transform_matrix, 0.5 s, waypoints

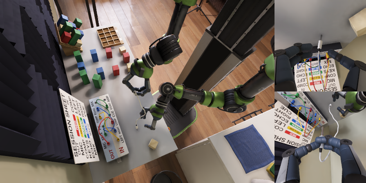R 473 -45 1129, 47 27 -84, -65 76 -11, 0, tips 0 -8 128, 12 -3 127, -12 13 132. L 450 39 858, 62 -8 -78, 38 90 20, 36, tips 0 27 129, 12 -27 131, -12 -26 131. Base. Camera 679 177 1747, -32 -32 -89, -80 60 7
right matrix: -0.603 -0.645 0.470 0.473 -0.595 0.755 0.274 -0.045 -0.532 -0.114 -0.839 1.129; gripper: 0.000; thumb: 0.000 -0.008 0.128; index: 0.012 -0.003 0.127; middle: -0.012 0.013 0.132
left matrix: -0.691 0.378 0.615 0.450 0.419 0.904 -0.085 0.039 -0.588 0.200 -0.784 0.858; gripper: 0.036; thumb: 0.000 0.027 0.129; index: 0.012 -0.027 0.131; middle: -0.012 -0.026 0.131
base: 0.000 0.000 0.000

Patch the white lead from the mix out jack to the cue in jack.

right thumb: 0.000 0.005 0.122; index: 0.012 -0.010 0.121; middle: -0.012 -0.015 0.105
left matrix: -0.659 0.371 0.655 0.470 0.565 0.818 0.105 0.032 -0.497 0.439 -0.749 0.830; gripper: 0.032; thumb: 0.000 0.024 0.129; index: 0.012 -0.023 0.130; middle: -0.012 -0.023 0.130
